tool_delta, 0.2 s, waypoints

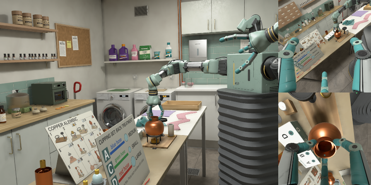R 81 389 1744, 0 100 0, 34 0 -94, 51, tips 0 -32 145, 29 17 146, -30 17 146. L 400 0 1164, -66 40 64, 65 -14 75, 142, tips 0 82 147, 71 -41 147, -71 -41 147. Base. Camera 569, -1 13 99, 100 4 0

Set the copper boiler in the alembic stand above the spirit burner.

R500500507500500500485t500531485i459479475m541479475 L500500500 B500500500
